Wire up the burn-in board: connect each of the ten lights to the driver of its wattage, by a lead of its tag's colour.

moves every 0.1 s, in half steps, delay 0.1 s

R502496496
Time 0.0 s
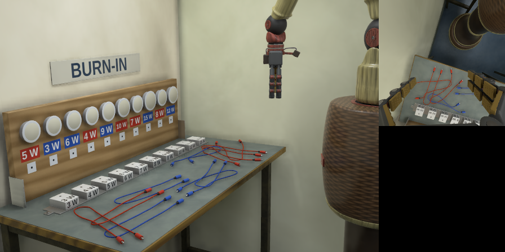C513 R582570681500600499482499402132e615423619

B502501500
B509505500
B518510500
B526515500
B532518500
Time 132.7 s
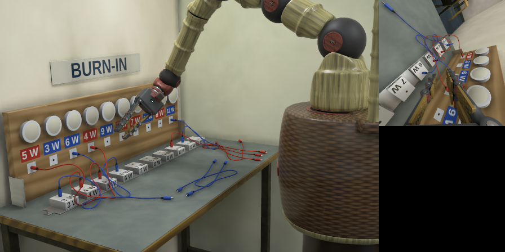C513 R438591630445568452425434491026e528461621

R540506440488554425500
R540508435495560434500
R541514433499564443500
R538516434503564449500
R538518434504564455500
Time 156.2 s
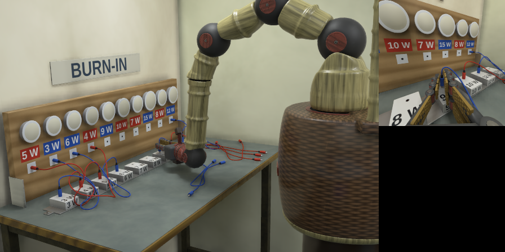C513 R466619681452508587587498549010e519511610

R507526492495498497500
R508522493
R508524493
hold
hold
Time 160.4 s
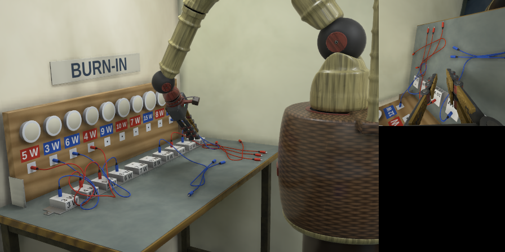C513 R501602667539580546473558423026e526460603

R553502506504584539500
R553502504508584536500
R552500505509586534500
R553502504510586531500
R553502504510586528500
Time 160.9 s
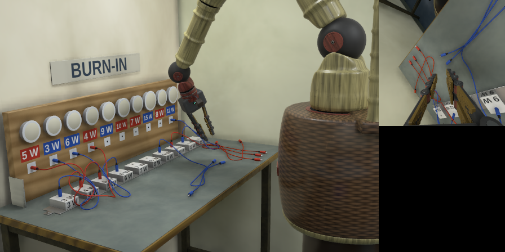C513 R516603669535591520410539480026e540455613

R554504502511586526500
R553502504512588525500
R556504501513588523500
R554502502514590521500
R555504500513590518500
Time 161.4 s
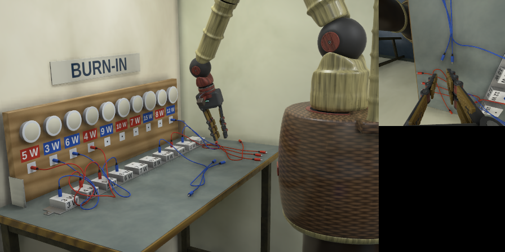C513 R529605670525597506418518555026e552452619

R554504502511590517500
R556506501510592515500
R556508501509594512500
R559510500510594510500
R565514502509590509500
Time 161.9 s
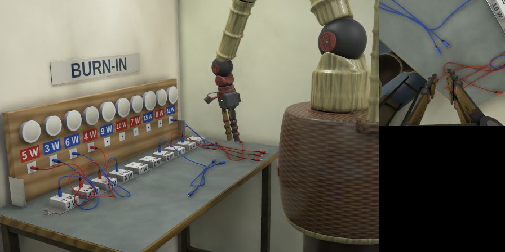C513 R543608671515599499485503599026e563451623

R572520501507584508500
R574532502504566505500
R571544500503544504500
R550546500502522501500
R528538499
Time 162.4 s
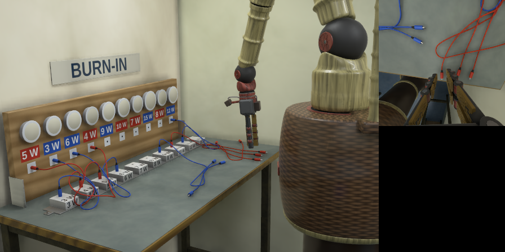C513 R559616672509600496535501594026e572454628

R510522499
R504510497
hold
hold
hold
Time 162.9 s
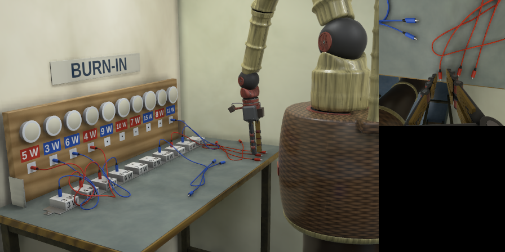C513 R561621672509599496536500593026e573458631

hold
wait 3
R497510496500502500493
R493526496
R493534496502500501500
R495530497
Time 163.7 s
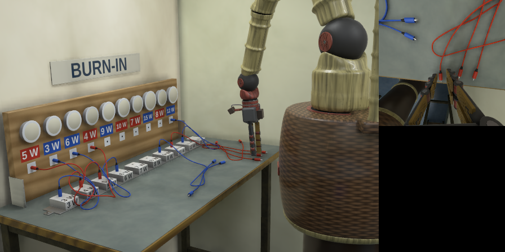C513 R560624672510599496536500593026e572460632

R499518497
R502510496499500502476
hold
R501502498
hold
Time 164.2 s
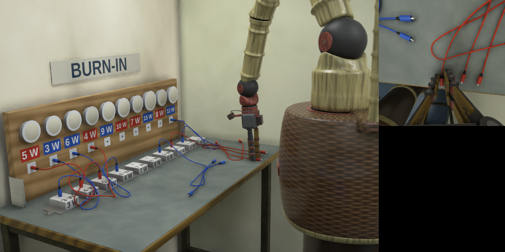C513 R560629672509600496536500593011e571464634

hold
R502484496500500500500
R501462498
R496426500502494501500
R489400496502482501500
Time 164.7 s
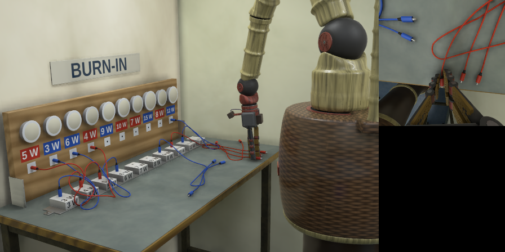C513 R559624672509600497536500593010e572459631

R467384493504456500500
R443386492508432498500
R421408491510414494500
R408434489509404491500
R403458490507402488500
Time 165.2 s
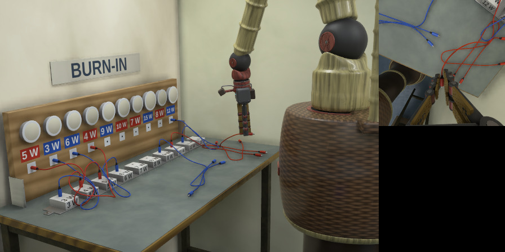C513 R549600671509599507493494600010e570443617

R400472491508404486500
R399482488508406481500
R398486487509406475500
R395488488509408471500
R393490487511410467500
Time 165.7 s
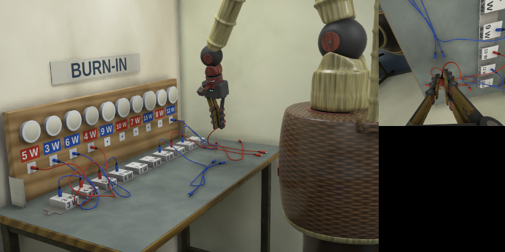C513 R523594669512597522419497559010e557442608

R393492487514412462500
R391492486515416456500
R390490485518420451500
R387490486521424445500
R385494485524428440500
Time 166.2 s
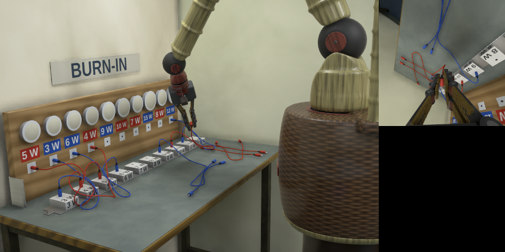C513 R492593665522585548408534482010e532454597

R383496484527434437500
R385500485530446437500
R389502490532456438500
R399512497530468446500
R411524504524478461500
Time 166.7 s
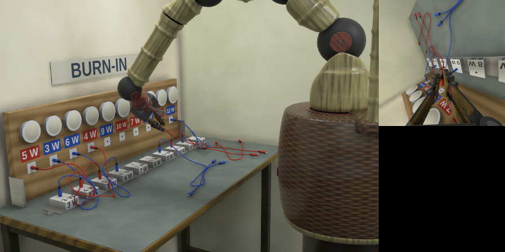C513 R465593663530558576453578459010e512474588

R421532511519486469500
R429544521514490478500
R435558531508494489500
R450550534
R461530533502498501500
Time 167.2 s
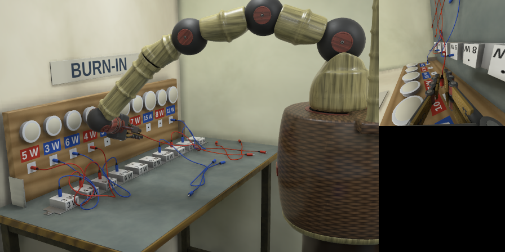C513 R443603666533537587480593468010e500510585

R476508523e509594505
R491500513
hold
hold
hold
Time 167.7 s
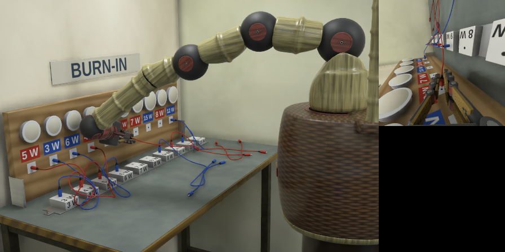C513 R436607671532537587481593468010e500525586

hold
hold
hold
hold
R507496499
hold
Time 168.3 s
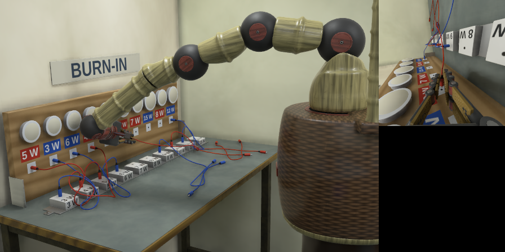C513 R436607671533537587480593468010e500525586

hold
R504494500
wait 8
R502494501497498496500
R498492504497498494500
R495492504497498494500
